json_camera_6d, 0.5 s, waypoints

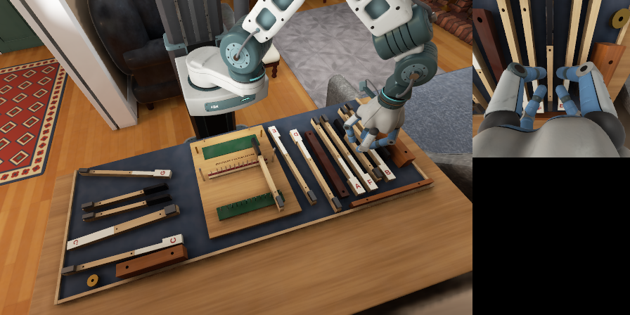R 384 -49 678, 5 55 83, 87 38 -31, 33, tips 0 -26 158, 27 0 157, 0 26 157, -27 0 158. Base. Camera 621, -6 -56 -83
{"arm": {"position": [0.384, -0.049, 0.678], "rotation": [0.490, -0.739, 0.461, 0.870, 0.383, -0.312], "gripper": 0.033, "thumb": [0.000, -0.026, 0.158], "index": [0.027, 0.000, 0.157], "middle": [0.000, 0.026, 0.157], "ring": [-0.027, 0.000, 0.158]}, "base": [0.000, 0.000, 0.000]}

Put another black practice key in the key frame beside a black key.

{"arm": {"position": [0.383, -0.038, 0.694], "rotation": [0.497, -0.738, 0.457, 0.866, 0.385, -0.320], "gripper": 0.034, "thumb": [0.000, -0.026, 0.158], "index": [0.026, 0.000, 0.157], "middle": [0.000, 0.026, 0.157], "ring": [-0.027, 0.000, 0.158]}, "base": [0.000, 0.000, 0.000]}
